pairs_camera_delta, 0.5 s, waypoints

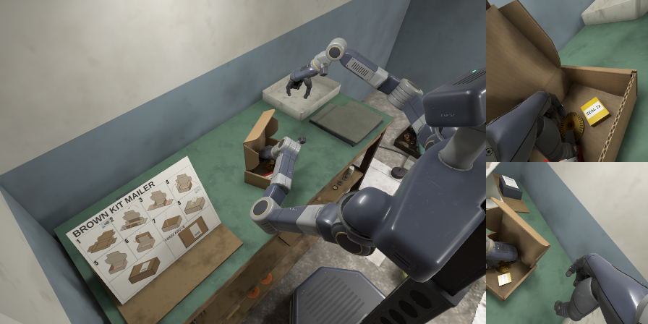R 229 -283 1238, 1 67 74, -96 -21 20, 34, tips 14 13 124, 15 80 126, 6 44 74, -10 40 66, -22 39 60. L 123 12 1330, 1 67 74, 58 60 -56, 17, tips 17 -24 106, 17 -69 108, 7 -43 74, -10 -41 63, -22 -40 59. Base. Camera 1840, -1 -67 -74

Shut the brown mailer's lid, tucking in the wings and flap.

R: position x=+0 y=+0 z=+0 rotation rx=+0.0 ry=+0.0 rz=+0.0 grip=-1 thumb thumb_x=+0 thumb_y=+1 thumb_z=+0 index index_x=+0 index_y=+0 index_z=+0 middle middle_x=+0 middle_y=+0 middle_z=-1 ring ring_x=+0 ring_y=+0 ring_z=+0 little little_x=+0 little_y=+0 little_z=+0 | L: position x=+10 y=-49 z=-67 rotation rx=+0.0 ry=-0.1 rz=+0.1 grip=-1 thumb thumb_x=+0 thumb_y=-1 thumb_z=+0 index index_x=+0 index_y=+0 index_z=+0 middle middle_x=+0 middle_y=+0 middle_z=+1 ring ring_x=+0 ring_y=+0 ring_z=+3 little little_x=+0 little_y=+0 little_z=+0 | base forward=+0 left=+0 turn_left=+0.0
